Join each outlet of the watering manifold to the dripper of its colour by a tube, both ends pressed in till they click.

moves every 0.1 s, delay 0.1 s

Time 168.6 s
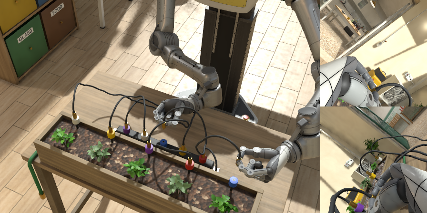C546 R503737455465501406406504535000t518541622i519562622m507549568r489547560e505739569 L553712401402501519519496598000t518459621i519438622m507451568r488453560e647712496

Rt504533481 Lt504468482
R500501502t504533481 L499501502t504468482
R500507502t504533481e498497495 L499506502t504468482
R500514502t504533481e495495493 L500514502t504468482
R499521501t504533481e495493491 L500522501t504468482
R499525501t504533481e496493490 L499526501t504468482
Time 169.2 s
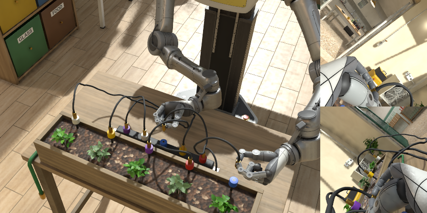C546 R503742455465500406406503535000t518541622i519562622m507549568r489547560e503738568 L553717401402501519519496598000t518459621i519438622m507451568r488453560e646713497

R500525501t504533481e497492489 L499526502t504468482
R499520502t504533481e498493490 L500521502t504468482
R499514502t504533481e500494492 L500514502t504468482
R499510502t504533481e500495493 L500509502t504468482
R500509502t504533481e501495493 L499509502t504468482
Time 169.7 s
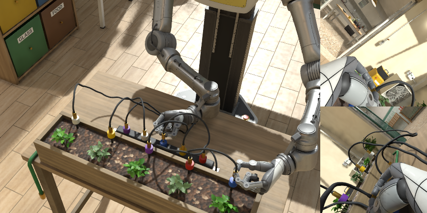C546 R503753455465500406406503535000t518541622i519562622m507549568r489547560e501735564 L553728401402501519519496598000t518459621i519438622m507451568r488453560e640718498

R499509501t504533481e502494492 L499509501t504468481
R499508501t504533481e502494492 L500509500t504468481
R498506501501501500500t504533481e502496494 L500508501t504468482
R498505501t504533481e502498496 Lt504468482
Rt504533480 L499505501t504468482
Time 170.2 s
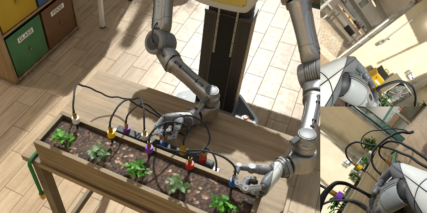C546 R503756455464500407407503536000t518541622i519562622m507549568r489547560e501733562 L553732401402500519519497598000t518459621i519438622m507451568r488453560e637719498

Rt504533480 Lt504468482
Rt504533480 Lt504468482
Rt504533481 Lt504468482
Rt504533481 Lt504468482
R499501501t502518492i503482490 L500502501t501483493i503517491
R499499501t500500499i500499500e498497497 L499499502t500499500i500501500
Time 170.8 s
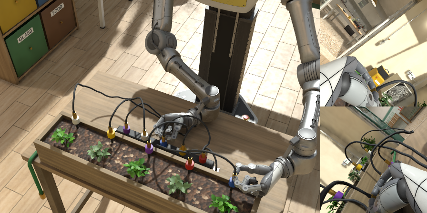C546 R503756455464501407407503536000t518541622i519562622m507549568r489547560e501733561 L553732401402501519519497598000t518459621i519438622m507451568r488453560e637719498

R500498501t500499500i499500500e496495495 L499498502t500501500i499500500
Ri499501500e496494494 L499497502i499499500
R500498501t500501500 Lt500500499
Rt500500499i500501499 Li500499499
R500495502t500498499i500502499e503501502 L500494502t500501499i500498499
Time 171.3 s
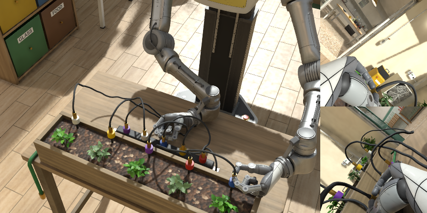C546 R503756455464501407407503536002t518538622i519564623m507549568r489547560e499732560 L553732401402501519519496598003t518462621i519436623m507451568r488453560e638720499

R501491503 L501489502t500501500
R501490503 L502488502
R500494503t500499501i500501501m500499505r500498504 Lm500501502r500501502
Rt500498501m500498508r500499506 L500497502t500502501i500499501m500501506r500502505
Ri499501501m500498508r500499506 Li499499501m500500506r500501506
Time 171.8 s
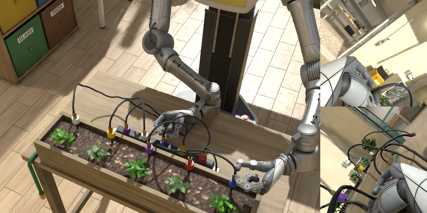C546 R504753455464501407407503536004t517536621i519566622m507548569r489546561e499732561 L554728401402501519519496598004t518463621i519434622m507451568r488453561e640719499

Rm500500506r500499506 Li499499501m499500507r501501506
R500498501t501503501i500498501m500500505r500498506 Lt500498501i499502501m499501507r501502507
R500497501i501496500 L500496502t500496501i500504501
R499496501t501504500i501495500 Lt501496500i501505500
Rt501506500i500495500 Lt501495500i501506500
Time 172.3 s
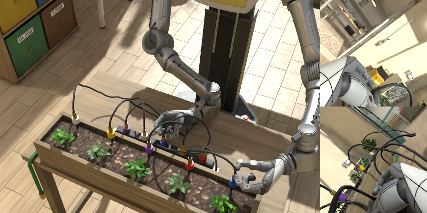C546 R504753455464501407407503536002t517537623i519565624m507547579r489543571e499732561 L554728401402501519519496598003t517463623i518435624m507453579r489457571e640719499

Ri500495500 L499498502t501494500i501506500
R500500502t501505500i500495500 Li500503500
Rt500502499i500498499 Lt500499500i500502499
Rt502516493i503485491m500500499r500500498 Lt501494497i501508496m500500499r500500499
Rt504529484i506473481m500500497r500500497 L499499501r500500498
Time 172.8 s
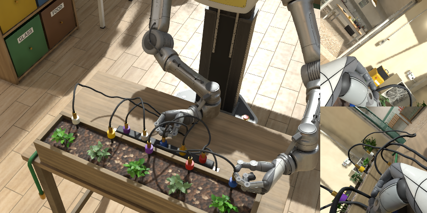C546 R504752455464501407407503536000t518542623i519560625m507547580r489543572e498732561 L554728401402501519519496598000t518458623i519439625m506453580r489457572e641719499

R500501502t505535479i508468475m500500496r500500497 L500500501m500500498
R499505502t504533480i507469476r500500497 L501504501i501507497r500500498
R498510502t505533480m500500497r500500497e503497497 L502511500
R497515502t505533479i508468475m500500497r500500497e502496495 L502516499m500500499
R496517501t505534478i508468474m500500497r500500497e502496495 L501519498t501493498
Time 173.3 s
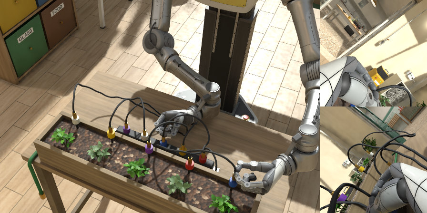C546 R504753455464500407407503536000t519544622i519560624m507547575r489543567e499732560 L554729401402500519519497598000t518458623i519440624m507453578r490457569e639719498

R496517500t505534477i508467473m500500497r500501497e503498497 L501520497
Rt505535477m500500497r500501497 Lt501491497i502508496m500500499r500499499
R497513500502500499500t505535477m500500497r500501497
Rt505535477m500501497r500501498 Lt501490496i502510495
Rt505535477r500501498 Lt501489496m500500499r500500499
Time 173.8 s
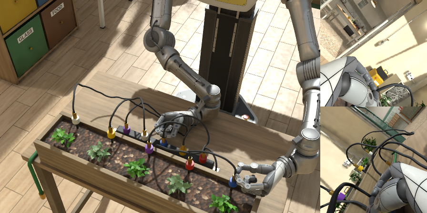C546 R503755455465499406406503535000t519544622i519560623m507547570r489544562e499730558 L555730401402499519519497598000t518458623i520441624m507453576r489456568e635719497

Rt505535477r500501499 Lt501488495i501511494
Rt505535477m500501499r500502499 Lt501488495i501512494
R497508501t505535477 L500510499t501487494i502513493r500500499
R499500502t505535477 L499500501t502486494m500500499
R500496502t505535477 L498495503t502485493i503514492
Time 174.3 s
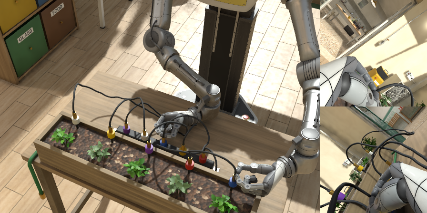C546 R503755455465500406406503535000t519544622i519560623m507548568r489547560e499730558 L555730401402500519519497598000t518458623i519441624m507453575r490456567e636719498

R500495502t505535477 L498494503t502484493i503515492
R500498502t505535477 L499497503t502483493r500500499
R499503502t505535477 L500502502t502483492i502515491
R499505502t505535477 L500505502t502482492i502516491m500499499
Rt505535477 Lt502481491i503517490
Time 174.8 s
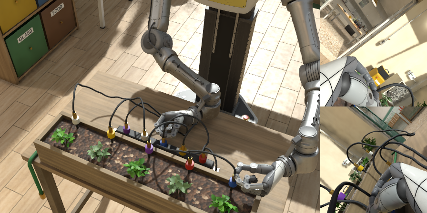C546 R504754455465501406407503535000t519544622i519560623m507549568r489547560e497731559 L554730401402501519519496598000t518458623i520442624m507453574r490456566e639719499

Rt505535477 Lt502480491
Rt505535477 Lt503480490i503518489m500500499r500499499
Rt505535477 Lt503479489i504519488
R499503501t504531481i507470477m500500501r500499501 L500503501t502482491i503516490
R499499502t501513492i503485490m499499505r500498504 L499499502t500495496i501504496m500500502r500501503e502497498
R501497506t498492499i499506499m499499509r500496508 L503497502t498509499i499490499m500502504r500501505e505496498
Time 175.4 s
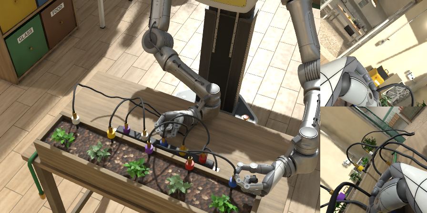C546 R504754455465500406407503535000t519544622i519560623m507549568r489547560e498731559 L554730401402500519519497598000t518458623i519442624m507452573r490455565e638719498

R504496512t497484500i498514500m499501508r500498507 L509496501t498514499i498485500m500501505r500501506e505497499
R508493522t497482500i497516500m500500503r500499506e492505507 L519493501t498515500i498484501m500501504e508497499
R512490530t498489501i498510501m500500502r500500504e490509512 L527490501i499492501e512495500
R514487537t499497500i499502500m500500502e495518524 L534486502t499503500i499498500m500499502e518494501
R517484542m500499504e504528536 L539483504i500501500e524493504
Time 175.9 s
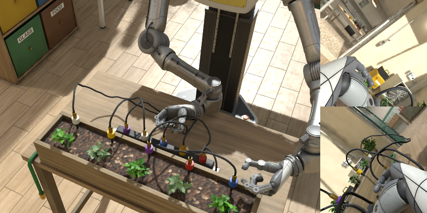C546 R507752463465501406407503535018t516527622i517575623m506548577r489543570e494733563 L561728400402501519519496598017t516473622i518425623m507454579r490456571e644718499

R517479544i500499500e512531543 L540477507t500499500e528491506
R517475543e519530545 L538474510e530491508
R515473540e523526543 L532473512e529490508
R513474535e520519534 L526474513
R511477528e519513526 L519476513
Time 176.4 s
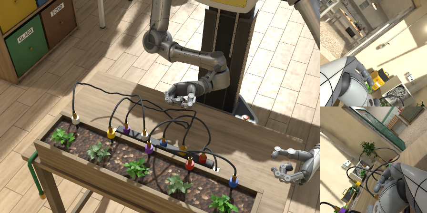C546 R515741484465502406406504535017t516527622i517574623m507547580r489543571e499748585 L581717404402501518518496598018t516473622i518426623m507453580r490456571e660714504

R508480521e516509518 L513479512
R506483515 L508483511
R504487510 L505488509
R502492506 L502492506
hold
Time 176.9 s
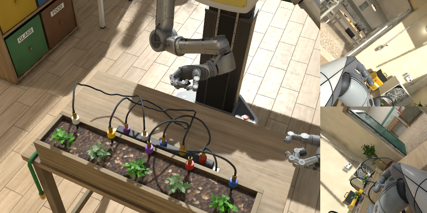C546 R520732494465502406407503535017t516527622i517574623m507547580r489543571e505752594 L588708409402501518518496598018t516473622i518426623m507453580r490456571e671709508

R500498502
L500499501
hold
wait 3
R500500502
hold
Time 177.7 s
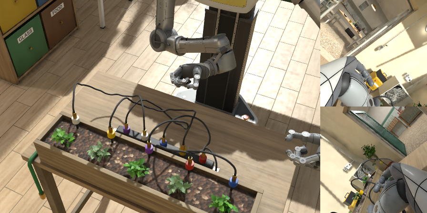C546 R520731495465501406407503535017t516527622i517574623m507547580r489543571e505752594 L588707409402501519519496598018t516473622i518426623m507453580r490456571e671709508

hold
hold
hold
hold
hold
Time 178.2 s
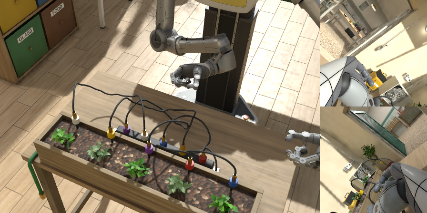C546 R520731495465501407407503535017t516527622i517574623m507547580r489543571e505752594 L588707409402501519519496598018t516473622i518426623m507453580r490456571e671709508

hold
hold
hold
hold
hold
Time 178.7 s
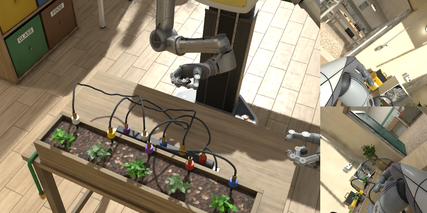C546 R520731495465501407407503535017t516527622i517574623m507547580r489543571e505752594 L588707409402501519519496598018t516473622i518426623m507453580r490456571e671709508

done
